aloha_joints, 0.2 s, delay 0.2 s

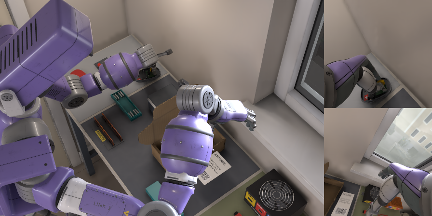R joints 104 46 -60 103 -119 93 -132, 560 -186 1159, 0 0 -100, 100 0 0, 96, tips 15 -12 123, 21 106 124, 4 106 125, -13 107 122. L joints 44 12 0 81 -26 -92 89, 530 385 827, 20 2 -98, 5 -100 -1, 2, tips 15 -33 124, 16 -56 126, 6 -45 63, -10 -43 55. Torso joints 471. Base. Camera 183 -792 2200, 18 57 -80, 93 -35 -4
[0.763, 0.216, 0.006, 1.422, -0.453, -1.609, 1.546, 0.03, 0.015, -0.033, 0.124, 0.016, -0.056, 0.126, 0.006, -0.045, 0.063, -0.010, -0.043, 0.055, 1.821, 0.800, -1.041, 1.795, -2.076, 1.617, -2.300, 1.00, 0.015, -0.012, 0.123, 0.021, 0.106, 0.124, 0.004, 0.106, 0.125, -0.013, 0.107, 0.122, 0.471, 0.000, 0.000, 0.000]

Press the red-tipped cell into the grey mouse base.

[0.735, 0.253, 0.021, 1.533, -0.384, -1.622, 1.424, 0.10, 0.015, -0.029, 0.124, 0.015, -0.064, 0.125, 0.006, -0.043, 0.069, -0.010, -0.042, 0.061, 1.822, 0.800, -1.041, 1.796, -2.076, 1.618, -2.299, 1.00, 0.015, -0.012, 0.123, 0.021, 0.106, 0.124, 0.004, 0.106, 0.125, -0.013, 0.107, 0.122, 0.471, 0.000, 0.000, 0.000]
